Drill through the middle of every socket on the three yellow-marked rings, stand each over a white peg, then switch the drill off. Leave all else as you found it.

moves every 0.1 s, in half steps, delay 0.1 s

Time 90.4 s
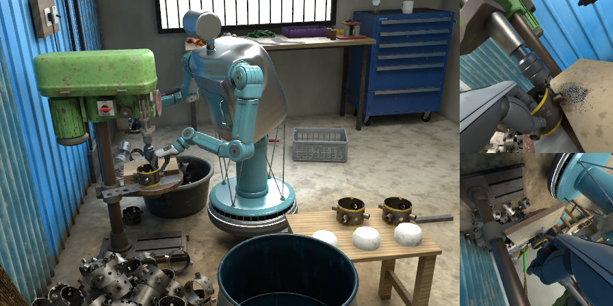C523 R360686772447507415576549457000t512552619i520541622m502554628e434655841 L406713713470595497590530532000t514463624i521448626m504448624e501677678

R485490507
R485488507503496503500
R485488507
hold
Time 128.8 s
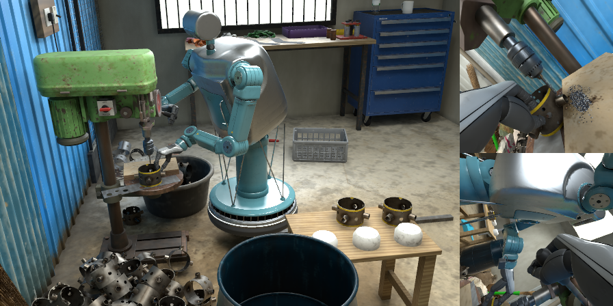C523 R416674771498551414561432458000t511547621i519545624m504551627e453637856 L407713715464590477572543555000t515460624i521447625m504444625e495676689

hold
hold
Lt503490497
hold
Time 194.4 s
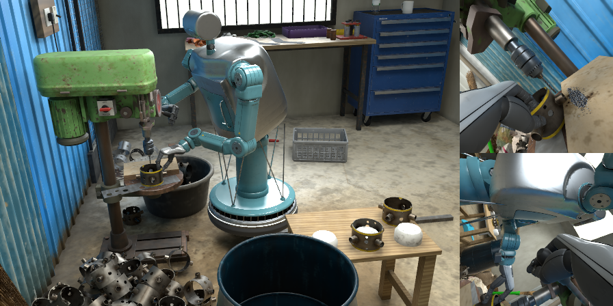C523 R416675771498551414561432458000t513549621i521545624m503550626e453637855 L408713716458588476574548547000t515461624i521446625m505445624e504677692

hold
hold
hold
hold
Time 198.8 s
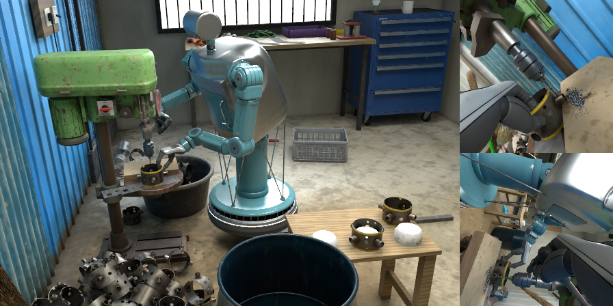C523 R400687771474545415585469457000t513553619i521543623m503549626e449646850 L409713717458588476573548548001t515461624i520446625m504445625e502677691

hold
R485504507
R485504507498496501500
hold
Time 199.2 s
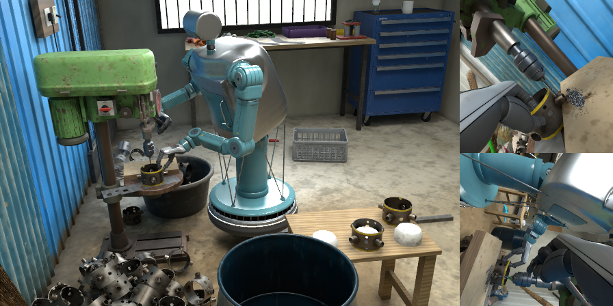C523 R400687771473545415585469457000t513553619i521543623m503549626e449647850 L409713716458588476573548548001t515461624i520446625m504445625e502677691

R485504507
R485504507498496501500
Lt500491498m501505498
R485504507499494502500
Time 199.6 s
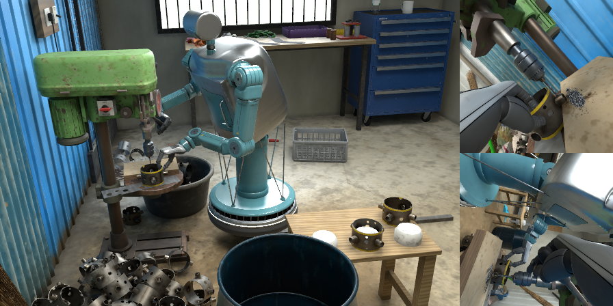C523 R400687771473545415585470457000t513553619i521543623m503549626e449647850 L409713716458588476573548548001t515461624i520446625m504445625e502677691

hold
R485504507 L500500500
hold
R486504508498496501500
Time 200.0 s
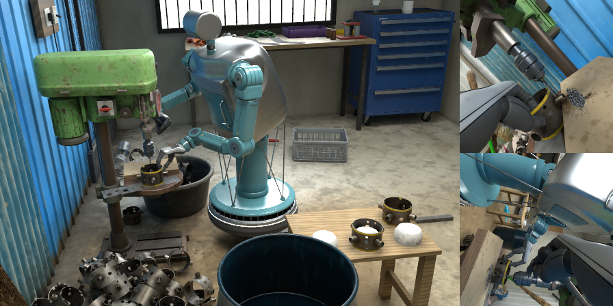C523 R399687771473544415586471457000t513553619i521543623m503549626e448647850 L409712717458588476573548548001t515461625i520445625m504445625e502677691

hold
R485504507
hold
R485504507499496502500
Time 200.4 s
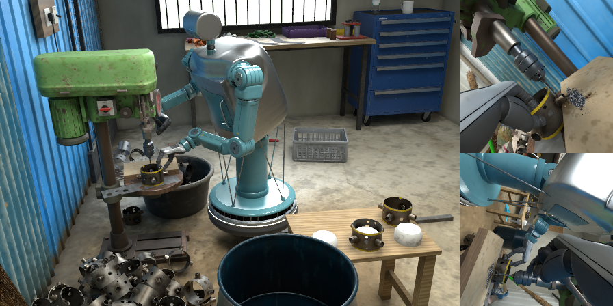C523 R399687771472544415586471457000t513553619i521543623m503549626e448647850 L409712716458588476573548548001t515461625i520445625m504445625e502677691

hold
hold
hold
R493500506
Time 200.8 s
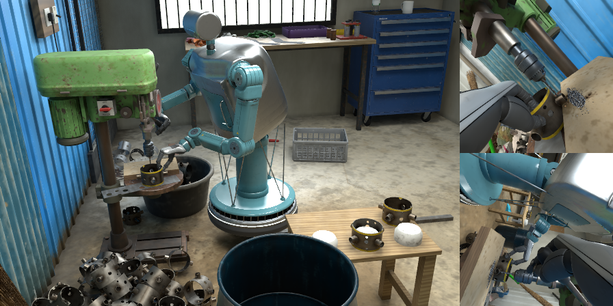C523 R397688771471544415586473456000t513553619i521543623m503549626e448647849 L409712716458588476573548548001t515461625i520445625m504445625e502677691

hold
R498498507500496500500
R498498507
hold
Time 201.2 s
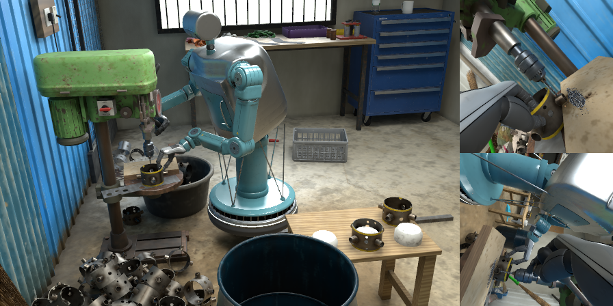C523 R397688771472543414586473458000t513553619i521543623m503549626e447648849 L409712716459588476573548548001t514461625i520445625m504445625e502677691

R498498507500498500500
R498498507
R498498507
R496498507500496500500
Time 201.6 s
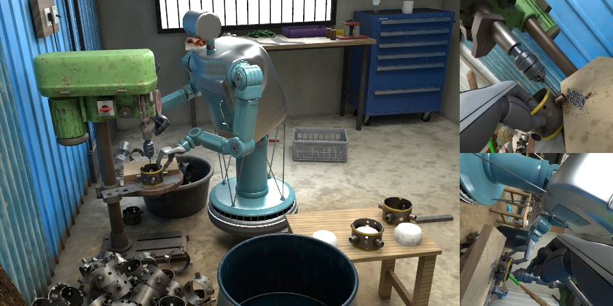C523 R396688771471543414587474458000t513553619i521543623m503549626e447648849 L409712716458588476573548548001t514461625i520445625m504445625e502677691

hold
R498498507500498500500
R498498507
R498498507500498500500
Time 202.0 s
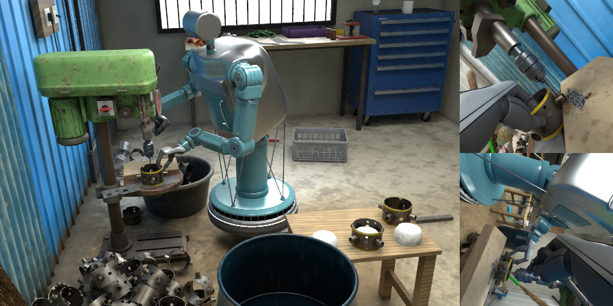C523 R396689771471543414587474458000t513553619i521543623m503549626e446648849 L409712716459588476573548548001t514461625i520445625m504445625e502677691

hold
R498498507
hold
Lt501491497i500508498m500505497
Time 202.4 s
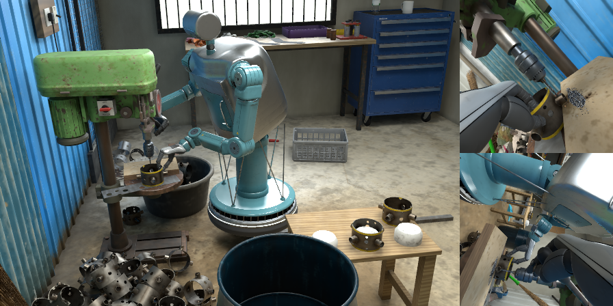C523 R396689771471543414587475458000t513553619i521543623m503549626e446648849 L409712716458588476573548548001t514461625i520445625m504445625e502677691

hold
hold
R469506507500498521500
R435514507500498542500
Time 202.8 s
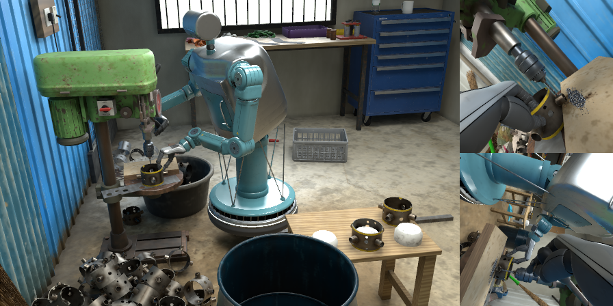C523 R396689771471543414587475458000t513553619i521543623m503549626e446648849 L409712716458588476573548548001t515461625i521445625m504445625e502677691

R417512508501498552500
R414504507502498554500i496479487
R412494508502498556500
R412486508502498556500
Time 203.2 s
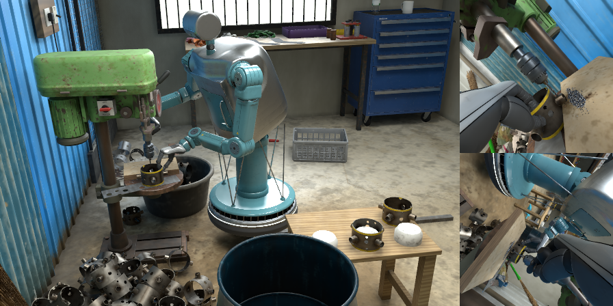C523 R380691771458530414591507458000t513553619i521543623m503549626e440652845 L409712716459588476573548548001t515461625i521445625m504445625e502677691

R421480507501500552500
R431476508501500546500
R450478509502498535500
R467482508503498522500
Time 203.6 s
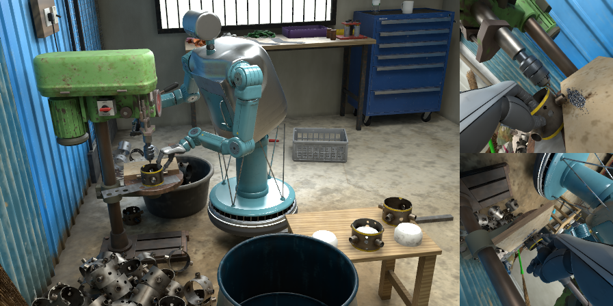C523 R363687771450513414582540458000t513553619i521543623m503549626e434655841 L409712716459588476573548548001t515461625i521445625m504445625e502677691

R483488507503500510500
R486490508502500506500
hold
R488490508
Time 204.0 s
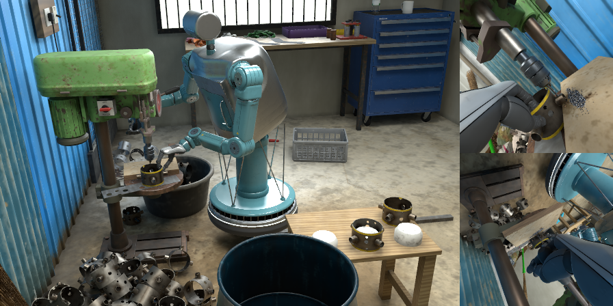C523 R360686771448508415577548458000t513553619i521543623m503549626e434655840 L409712716459588476573548548001t515461625i521445625m504445625e502677691

R488490508502498501500
hold
R488490508
R486490508503496503500
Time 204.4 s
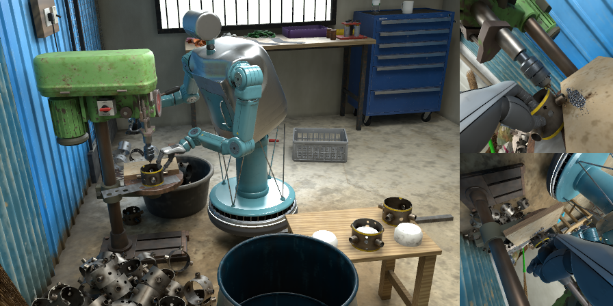C523 R360686772448507415576548457000t513553619i521543623m503549626e434656840 L409712716459588476573548548001t515461625i521445625m504445625e502677691

hold
hold
R486490508
hold
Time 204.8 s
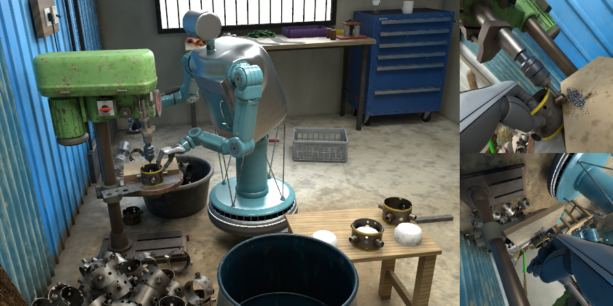C523 R360686772448507415576549457000t513553619i521543623m503549626e434656840 L409712716459588476573548548001t515461625i521445625m504445625e502677691

R486490508503496503500
hold
hold
R486490508
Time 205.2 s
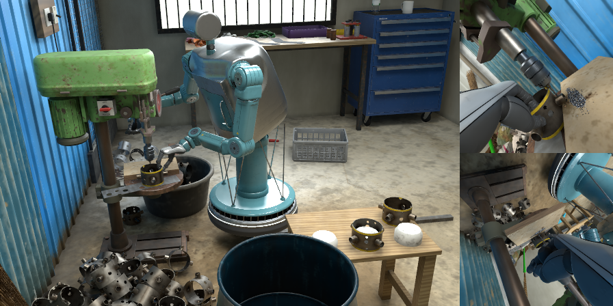C523 R359686772448507415576550457000t513553619i521543623m503549626e434656840 L409712716459588476573548548001t515461625i521445625m504445625e502677691

hold
R486488508501496504500
hold
hold
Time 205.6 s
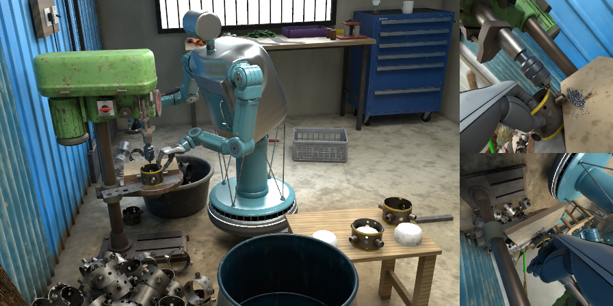C523 R359685772448506415575550457000t513553619i521543623m503549626e433656840 L409712716459588476573548548001t515461625i521445625m504445625e502677691

R486490508
hold
R486490508503496503500
hold
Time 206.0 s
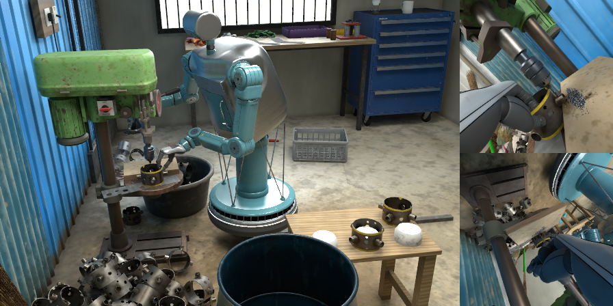C523 R359685772448505415575550457000t513553619i521543623m503549626e433656840 L409712716459588476573548548001t515461625i521445625m504445625e502677691

R486488508
hold
R486488508503496503500
hold
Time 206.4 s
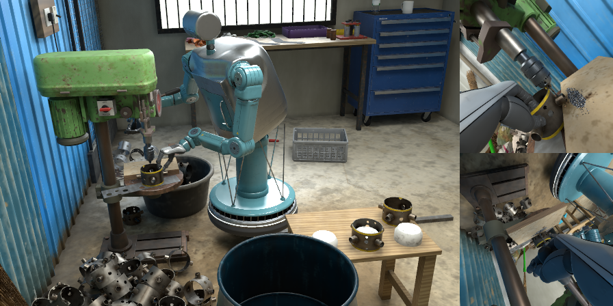C523 R359685772448505415575551457000t513553619i521543623m503549626e433656840 L409712716459588476573548548001t515461625i521445625m504445625e502677691

hold
hold
R486488508503496503500
hold
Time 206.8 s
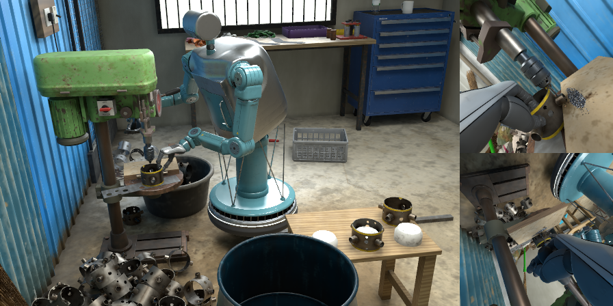C523 R358685772448505415574552457000t513553619i521543623m503549626e433656840 L409712716459588476573548548001t515461625i521445625m504445625e502677691

hold
R486488508
hold
R486488508503498503500
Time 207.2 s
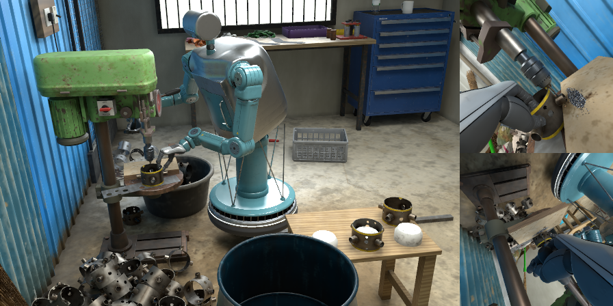C523 R358685772448504415574552457000t513553619i521543623m503549626e433656840 L409712716459588476573548548001t515461625i521445625m504445625e502677691

hold
hold
R498494507
R498494507502496501500
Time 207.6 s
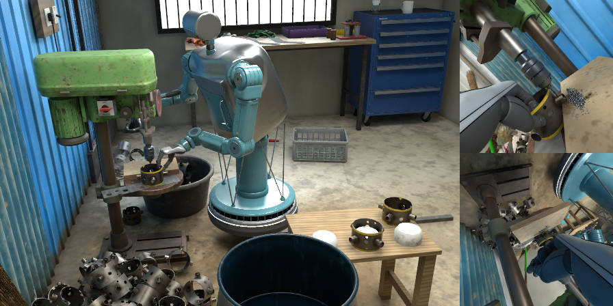C523 R356684772447503415572554457000t513553619i521543623m503549626e432656840 L409712716459588476573548548001t515461625i521445625m504445625e502677691

hold
Li500509496m500504498
hold
hold
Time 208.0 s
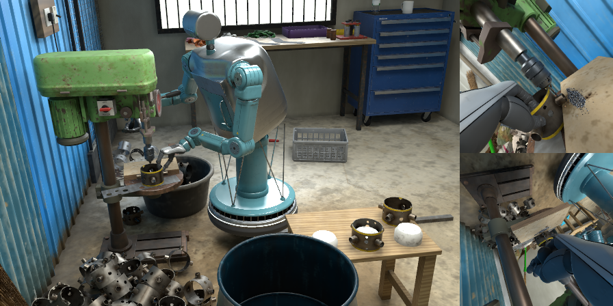C523 R356683772448503415572555458000t513553619i521543623m503549626e431656840 L409712716459588476573548548001t515461625i521446625m504445625e502677691

hold
hold
hold
hold
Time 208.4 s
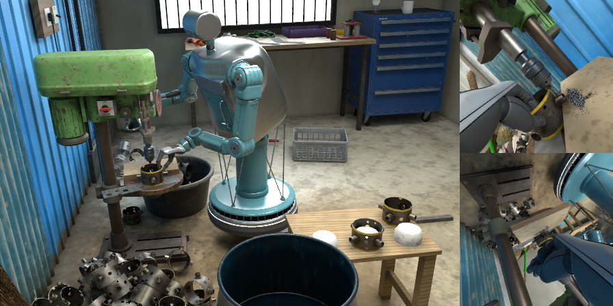C523 R356683772448503415572555458000t513553619i521543623m503549626e431656840 L409712716459588476573548548001t515461625i521446625m504445625e502677691

hold
R523508508503498482500t506520488i497482490m502487492 Lt502486495i499511496m501506498
R552520507503498461500t505515492i497485492m502488493 Lt502485494i499512495m501506497
R588526507500498439500t504512494i498487493m502490494e531488520
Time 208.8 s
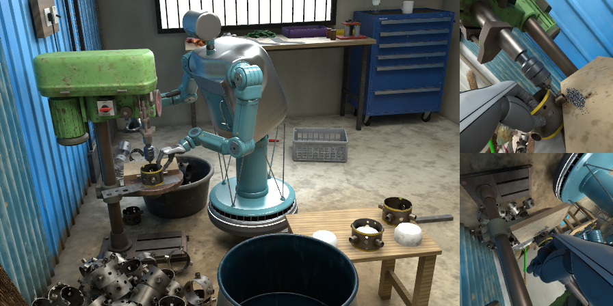C523 R356684772448504415573554458000t513553619i521543623m503549626e432655840 L409712716459588476573548548001t515461625i521446625m504445625e502677691

R615524507499498421500t504510496i498487494m502491495e541484525
R633508506500498410500t504509496i498489494e548472534
R640488506501496406500t503507497m500491495e549462537 L500502500t502489496i499509496m500504498
R638462506500496404500t503506497i498488494 Lt500496499i500503499m500501499
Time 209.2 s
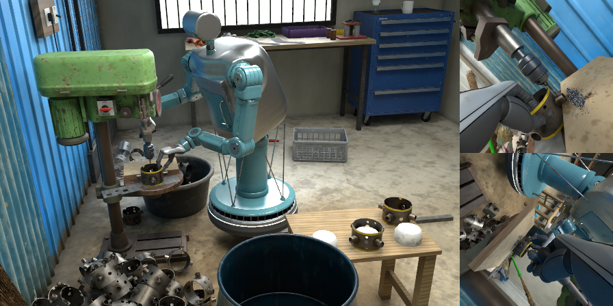C523 R380691771457530415590507457000t514552620i521546624m504550626e441653845 L409713716459588476573548548000t515461624i521446625m505445625e502677691

R630442507500496404500t503506498i498489495 Lt500501500i500499500m500499500
R606432506499494415500 L501500502i500499500m500499500
R580434507498494430500t503505498 L498498501499496498500t500502500i500499500m500498500
R552448507497496449500m501492496 L496492499505486488500t500503500i500498500m500498500e473498508
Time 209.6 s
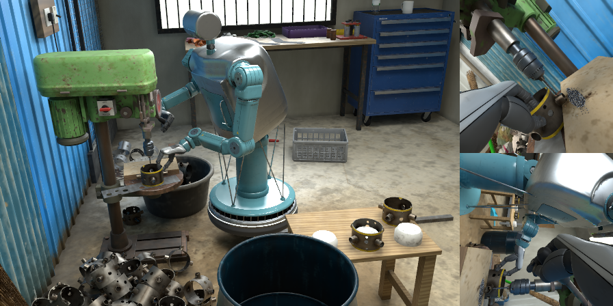C523 R408682771484549414576451458000t514552620i522546624m504550626e451643852 L409713716458588476573548548003t515462624i521444625m505444625e502677691

R531462507498496467500i498489495 L493482496507482481500t500507500i500495500m500495500e454494501
R513478509499496482500t503505498 L497480490504504484500m500495500e470496463
L506482486502532493500i500496500e505500425
L513490475501554498500t500501500e527498389
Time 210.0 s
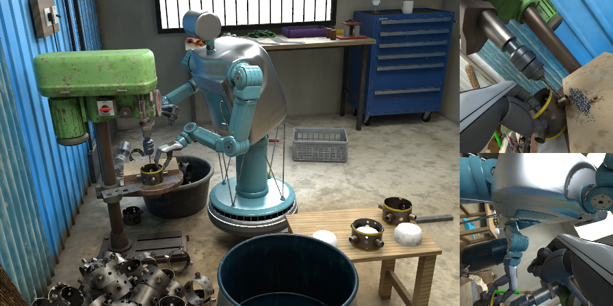C523 R416675771497551414561433458000t512552620i519546624m503551627e454638855 L408710715468592477575539553013t515467624i521440625m505439625e496676689

L514496469500568500500m499500500e538488371
L508500464500578500500
L503500461500584500500
L498502459502588499500
